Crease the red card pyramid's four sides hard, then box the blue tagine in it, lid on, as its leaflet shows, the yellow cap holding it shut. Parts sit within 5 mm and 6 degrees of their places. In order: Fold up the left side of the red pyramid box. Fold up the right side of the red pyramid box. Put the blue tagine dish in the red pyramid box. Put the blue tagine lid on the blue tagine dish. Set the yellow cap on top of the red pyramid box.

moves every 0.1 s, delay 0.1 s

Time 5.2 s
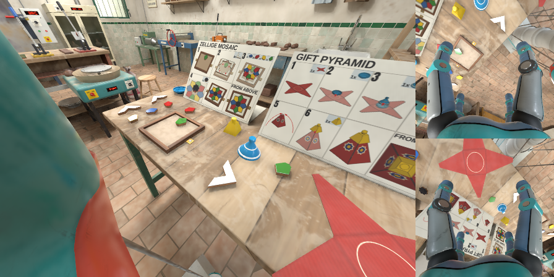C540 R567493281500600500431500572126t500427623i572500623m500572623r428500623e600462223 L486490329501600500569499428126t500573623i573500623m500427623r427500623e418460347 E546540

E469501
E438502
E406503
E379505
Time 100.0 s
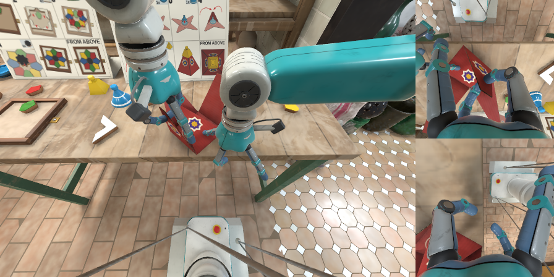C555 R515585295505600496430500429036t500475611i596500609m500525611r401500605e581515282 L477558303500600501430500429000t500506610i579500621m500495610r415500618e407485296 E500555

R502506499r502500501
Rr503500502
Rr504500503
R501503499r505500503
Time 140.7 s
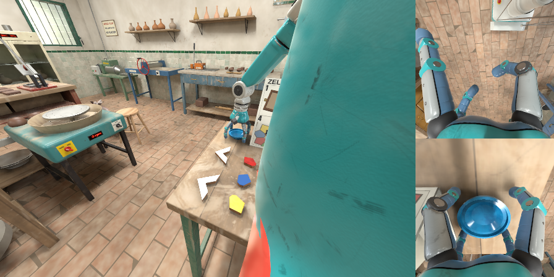C533 R536588397500600500467500594105t500440623i560500623m500559623r440500623e562479360 L412513206500600500597500526036t500525611i595500610m500475611r404500608e399460134 E440533

Rm500501500
R500499500
hold
hold
R502499501
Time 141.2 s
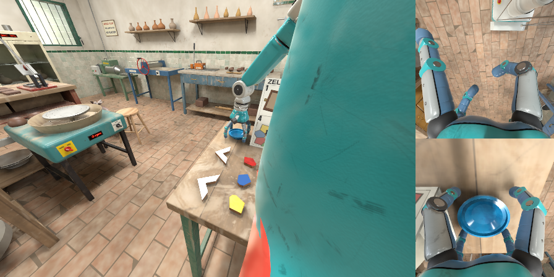C533 R536588397500600500467500594106t500440623i560500623m500559623r440500623e562479360 L412513206500600500597500526036t500525611i595500610m500475611r404500608e399460134 E440533

R503499503
R503498504
R503498504
hold
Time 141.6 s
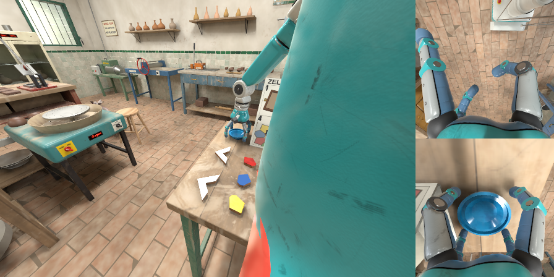C533 R537588398500600500467500594106t500440623i560500623m500559623r440500623e562479360 L412513206500600500597500526036t500525611i595500610m500475611r404500608e399460134 E440533

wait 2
Rt500505500i495500500m500495500r505500500
hold
Ri495500500r505500500
Rt500502500i495500500m500495500r505500500
Ri494500500m500495500r505500500
Rt500502500m500495500r505500500
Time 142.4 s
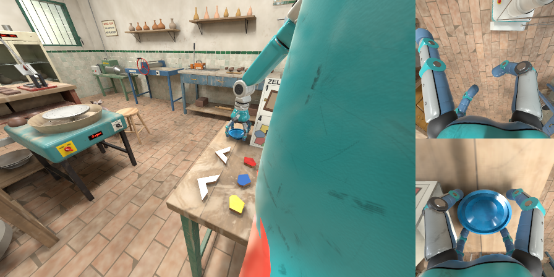C533 R537588399500600500467500594092t500446623i551500623m500551623r448500623e562479360 L412513206500600500597500526036t500525611i595500610m500475611r404500608e399460134 E440533

Rt500503500i495500500m500495500r505500500
Rt500504500i495500500m500495500r505500500
R501499500i495500500m500495500r505500500
Rt500504500i499500500m500495500r501500500
Rt500499500m500495500
Rt500503500i494500500r506500500
Rt500507500i488500499m500490499r512500499
Rt500511500i483500499m500486499r516500499
hold
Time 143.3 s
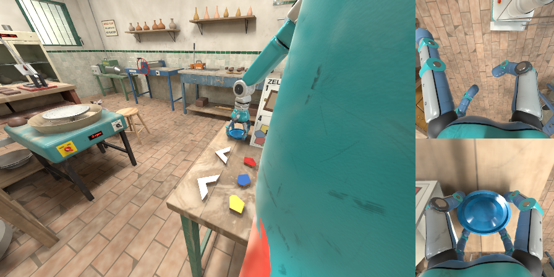C533 R538588399500600500467500594083t500450623i548500623m500545623r453500623e562479360 L412513206500600500597500526036t500525611i595500610m500475611r404500608e399460134 E440533

hold
R500490500m500486498
R499481499
R496472498
R493468497
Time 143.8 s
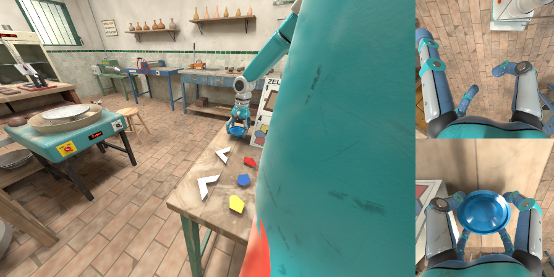C533 R537581398500600500467500595082t500450623i548500623m500545623r453500623e564474359 L412513206500600500597500526036t500525611i595500610m500475611r404500608e399460134 E440533

R489470495
R484475492
R477479488
R470484483
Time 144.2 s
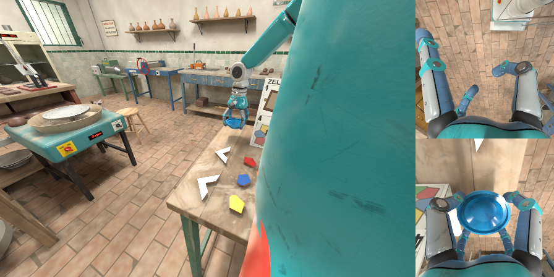C533 R531571396500600500467500595082t500450623i548500623m500545623r453500623e566468358 L412513206500600500597500526036t500525611i595500610m500475611r404500608e399460134 E440533

R463487479
R458489476
R458489473500500499500e484499504
R460487470e483498504
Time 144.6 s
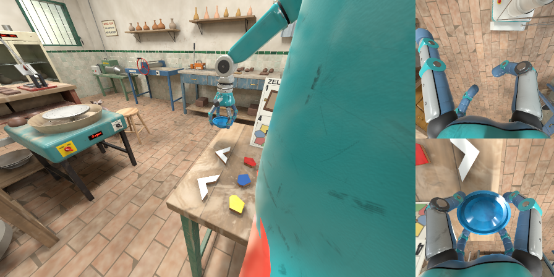C533 R512566385500600499467501595082t500450623i548500623m500545623r453500623e560466360 L412513206500600500597500526036t500525611i595500610m500475611r404500608e399460134 E440533

R463485467e485497503
R466484464
R471483461
R474482459500500501500
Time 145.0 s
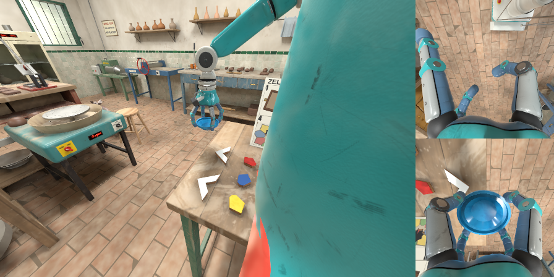C533 R498560371501600499467501595082t500450623i548500623m500545623r453500623e556465361 L412513206500600500597500526036t500525611i595500610m500475611r404500608e399460134 E440533

R478481457
R481480456
R482480456500500500500
R482479455
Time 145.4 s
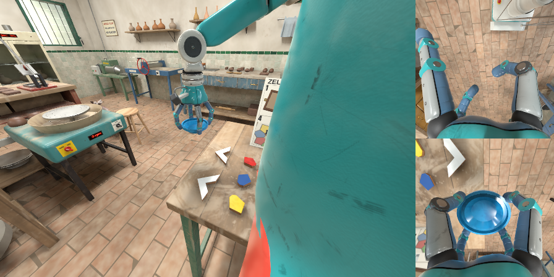C533 R488552353500600500467500594082t500450623i548500623m500545623r453500623e551464362 L412513206500600500597500526036t500525611i595500610m500475611r404500608e399460134 E440533

R482480455i485499498r515499498e475497501
R482480455i485499498r515499498
R482480456i485499498r515499498
R483480456i485499498r515499498
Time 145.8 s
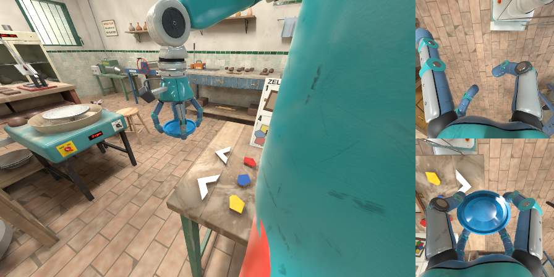C533 R478543330500600500467500594082t500450623i548500623m500545623r453500623e537464362 L412513206500600500597500526036t500525611i595500610m500475611r404500608e399460134 E440533

R485482459i485499498r515499498
R487484465i485499499r515499499
R489487473i485499499r515499499
R493491481i485498499r515498499
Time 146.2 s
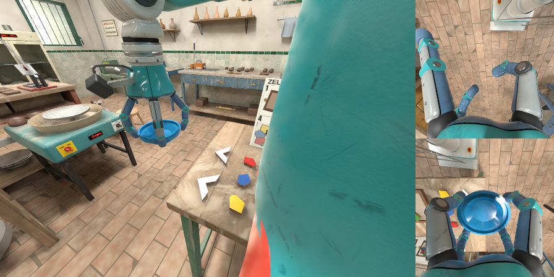C533 R472537315500600500467501594082t500450623i548500623m500545623r453500623e524464360 L412513206500600500597500526036t500525611i595500610m500475611r404500608e399460134 E440533

R497495491i485498498r515498498
Ri485498498r515498498
Ri485498498r515498498
Ri485498498r515498498
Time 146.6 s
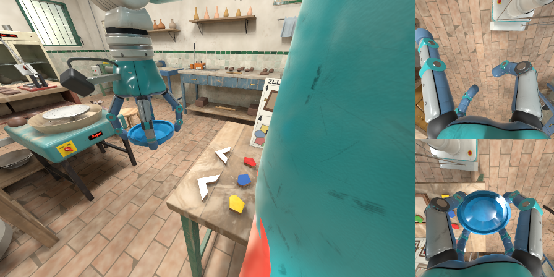C533 R471536313500600499467501594082t500450623i548500623m500545623r453500623e522464360 L412513206500600500597500526036t500525611i595500610m500475611r404500608e399460134 E440533

Ri485498499r515498498
Ri485498499r515498498 B496500500
Ri485498499r515498498 B490500501
R503498498i485498499r515498499 B483500502
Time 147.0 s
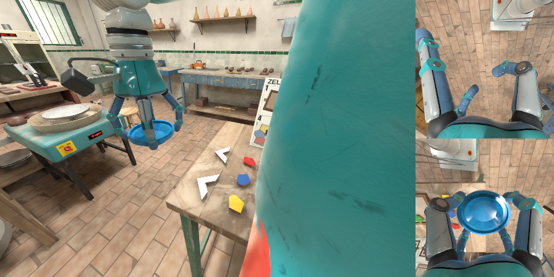C533 R471536313500600499467501594082t500450623i548500623m500545623r453500623e523464360 L412513206500600500597500526036t500525611i595500610m500475611r404500608e399460134 E440533

Ri484498499r515498499 B476500503
Ri484498498r515498498 B469500505
Ri485498498r515498498 B463500506
Ri485498498r515498498 B457500508
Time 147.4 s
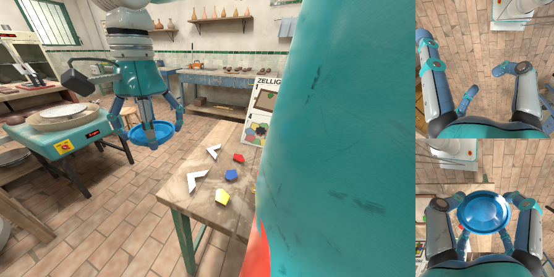C533 R471536313500600499467501594082t500450623i548500623m500545623r453500623e521464361 L412513206500600500597500526036t500525611i595500610m500475611r404500608e397460135 E440533

Ri485498498r515498498 B451499509
Ri485498499r515498498 B445499510
Ri485498499r515498498 B441499509
Ri485498499r515498498 B437499510
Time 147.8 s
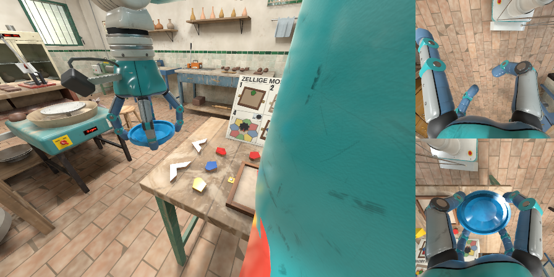C533 R471536313500600499467501594082t500450623i548500623m500545623r453500623e522464360 L412513206500600500597500526036t500525611i595500610m500475611r404500608e399460134 E440533

Ri485498498r515498498 B435499510
Ri484498498m500487498r515498498 B432499510
Ri484498499r515498499 B430499510
Ri485498499r515498499 B429500510
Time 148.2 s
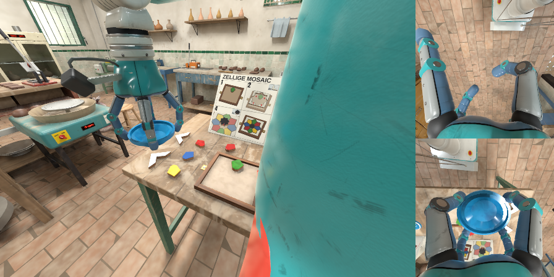C533 R471536313500600499467501594082t500450623i548500623m500545623r453500623e519464362 L412513206500600500597500526036t500525611i595500610m500475611r404500608e396460136 E440533

Ri485498499r515498499 B428500510
Ri485497499r515497499 B429499512
Ri485497498r515497498 B431499512
Ri485497498r515497498 B433499511
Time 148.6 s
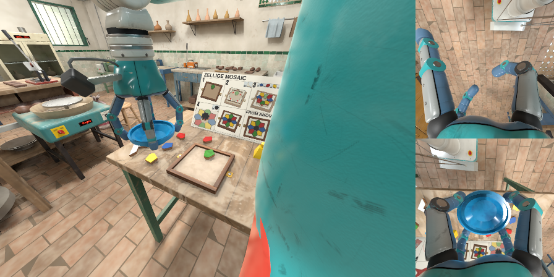C533 R471536313500600499467501594082t500450623i548500623m500545623r453500623e522464360 L412513206500600500597500526036t500525611i595500610m500475611r404500608e399460134 E440533

Ri485497498r515497498 B435500510
Ri485497499r515497499 B439500510
Ri485497499r515497498 B444499511
Ri485497499r515497498 B447499511
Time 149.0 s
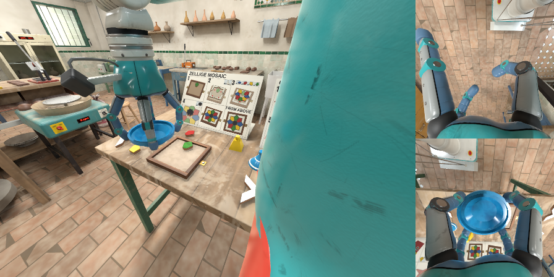C533 R471536313500600499467501594082t500450623i548500623m500545623r453500623e522464360 L412513206500600500597500526036t500525611i595500610m500475611r404500608e399460134 E440533

Ri485497499r515497499 B454500509
Ri484497499r515497499 B460500508
Ri484497499r515497499 B465500509
Rt500510499i485497498r515497498 B472500509
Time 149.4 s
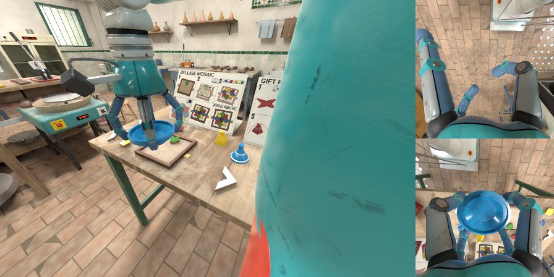C533 R471536313500600499467501594082t500450623i548500623m500545623r453500623e522464360 L412513206500600500597500526036t500525611i595500610m500475611r404500608e399460134 E440533

Ri485497498r515497498 B479500508
Ri485497498r515497498 B486500507
Ri485497499r515497499 B493500505
Ri485497499r515497499 B498500502
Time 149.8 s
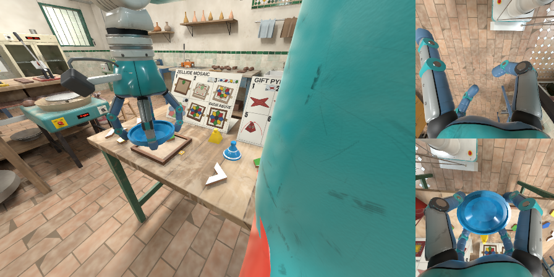C533 R471536313500600499467501594082t500450623i548500623m500545623r453500623e522464360 L412513206500600500597500526036t500525611i595500610m500475611r404500608e399460134 E440533

Ri485497499r515497499 B500500496
Ri485497499r515497499 B500500488
Ri485497499r515497499 B500500478
Ri484497499r515497498 B500500470
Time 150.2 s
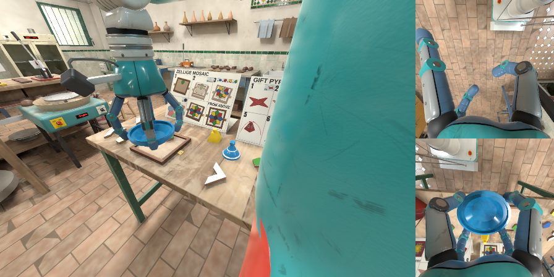C533 R471536313500600499467501594082t500450623i548500623m500545623r453500623e521464360 L412513206500600500597500526036t500525611i595500610m500475611r404500608e400460133 E440533

R502498500i484497499r515497498 B499499465
Ri484497499r515497498 L500499501 B499498461
Ri484497499r515497499 B499497457
Ri484497499r515497499 B499496451
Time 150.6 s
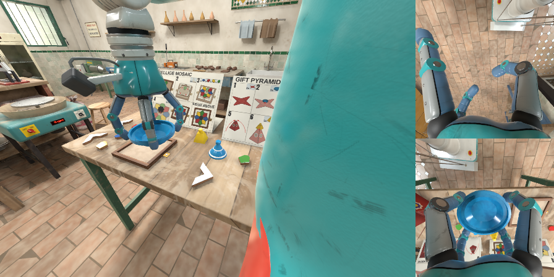C533 R471536313500600499467501594082t500450623i548500623m500545623r453500623e522464360 L412513206500600500597500526036t500525611i595500610m500475611r404500608e399460135 E440533

R501499500501501500500i484497499r515497499 B499494447
Ri485497499r515497499 B498493443
R500499500500500500500i485497498r515497498 B498491438
Ri485497498r515497498 L501499500 B498489432
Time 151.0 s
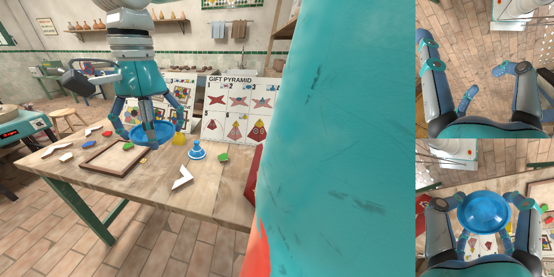C533 R471536313500600500468500595082t500450623i548500623m500545623r453500623e522464360 L412513206500600500597500526036t500525611i595500610m500475611r404500608e399460135 E440533

Ri484497498r515497498 B498487429
R501499500i485497499r515497499 B498485424
Ri485497499r515497499 B499483419
R501498500i485497499r515497499 B501481417
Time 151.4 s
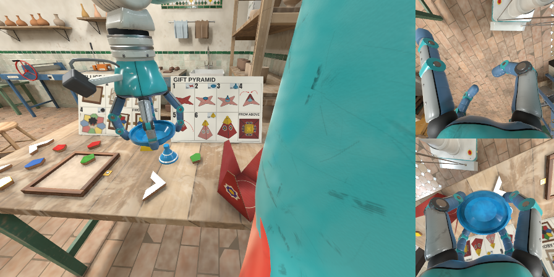C533 R471536313500600500468500595082t500450623i548500623m500545623r453500623e522464360 L412513206500600500597500526036t500525611i595500610m500475611r404500608e398461135 E440533

Ri484497499m500488499r515497499 B501479416
R500499501i484497499r515497499 L500499501 B501477418
Ri484497499r515497499 B501474419
Ri485497498r515497498 B501472422
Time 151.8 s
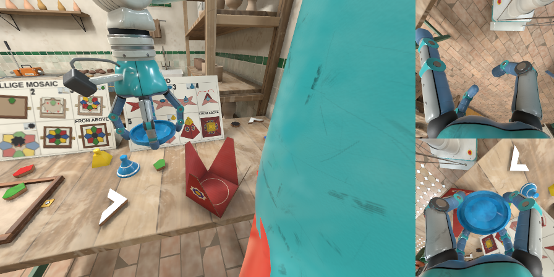C533 R472536313500600500468500595082t500450623i548500623m500546623r453500623e518464361 L412513206500600500597500526036t500525611i595500610m500475611r404500608e402461131 E440533

Ri485497498r515497498 B500469426
Ri485497498r515497498 B500466425
Ri485497499r515497499 B500464423
Ri484497499r515497499 B499461430
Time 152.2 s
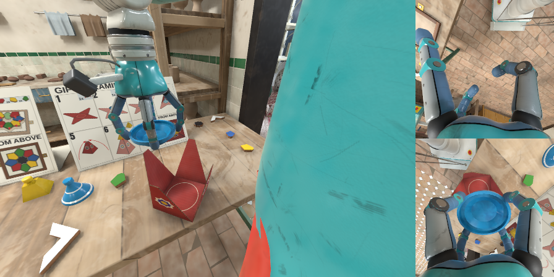C533 R472536313500600500468500595082t500450623i548500623m500546623r453500623e518464361 L412513206500600500597500526036t500525611i595500610m500475611r404500608e402461131 E440533

Ri485497499r515497499 B498459433
Ri484497498r515497498 B498456428
Ri484497498r515497498 B499454432
Ri484497498r515497498 B499451441
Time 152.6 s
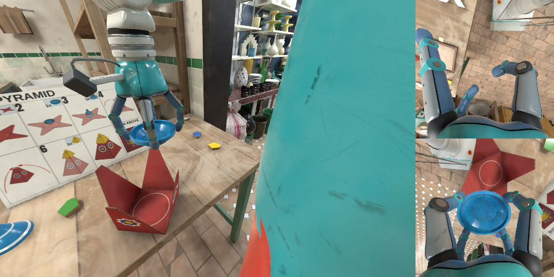C533 R471536313500600500468500595082t500450623i548500623m500546623r453500623e522464360 L412513206500600500597500526036t500525611i595500610m500475611r404500608e398461135 E440533

Ri485497499r515497499 B498449447
R500498499i485497499r515497499 L501499498 B497446454
Ri485497499r515497499 B497443461
Ri485497498r515497498 B497441462
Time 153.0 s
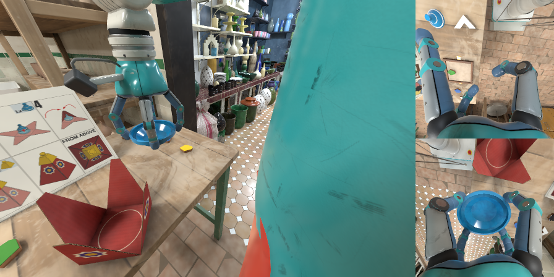C533 R471536314500600500468500595082t500450623i548500623m500546623r453500623e522464360 L412513206500600500597500526036t500525611i595500610m500475611r404500608e398461135 E440533

Ri484497498r515497498 B496440466
Ri484497498r515497498 B496438473
Ri485497499r515497499 B495437469
Ri485497499r515497499 B495435469
